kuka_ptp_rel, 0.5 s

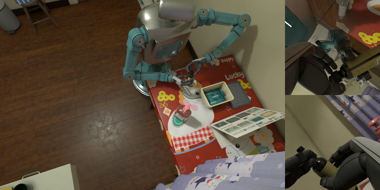R joints 27 24 -74 101 -112 -43 -155, 407 72 853, 25 96 15, 87 -29 41, 30, tips 15 24 125, 21 68 126, 4 69 125. L joints 97 70 -119 134 -9 18 -36, 382 83 899, 62 -78 -8, 75 56 35, 34, tips 16 -22 124, 21 -72 125, 4 -71 125. Torso joints 209. Base. Camera 834 -537 2061, -34 17 -93, 39 92 3

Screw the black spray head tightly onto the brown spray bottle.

R: GRIP(14.5)
L: PTP_REL {A1 0.00, A2 0.00, A3 -0.02, A4 -0.04, A5 0.06, A6 0.04, A7 -0.06}
L: GRIP(20.3)
L: SET_thumb({thumb_x -0.8, thumb_y -4.8, thumb_z 0.1})
L: SET_index({index_x 0.0, index_y 5.8, index_z 0.0})
L: SET_middle({middle_x 0.0, middle_y 7.4, middle_z 0.0})
